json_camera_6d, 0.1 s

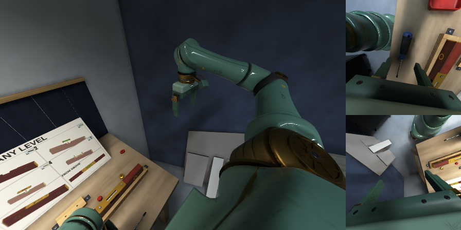R 52 -33 507, 1 80 60, -66 46 -60, 110. L -196 415 359, 0 80 60, -83 -33 45, 60. Base. Head -48 36. Camera 653, 0 -81 -59
{"right": {"position": [0.052, -0.033, 0.507], "rotation": [0.752, 0.390, -0.531, -0.659, 0.458, -0.597], "gripper": 0.110}, "left": {"position": [-0.196, 0.415, 0.359], "rotation": [-0.556, 0.498, -0.666, -0.831, -0.331, 0.447], "gripper": 0.060}, "base": [0.000, 0.000, 0.000], "head": [-0.836, 0.635]}

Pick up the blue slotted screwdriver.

{"right": {"position": [0.052, -0.033, 0.507], "rotation": [0.752, 0.390, -0.531, -0.659, 0.458, -0.597], "gripper": 0.110}, "left": {"position": [-0.196, 0.414, 0.359], "rotation": [-0.555, 0.499, -0.666, -0.832, -0.331, 0.446], "gripper": 0.060}, "base": [0.000, 0.000, 0.000], "head": [-0.836, 0.635]}
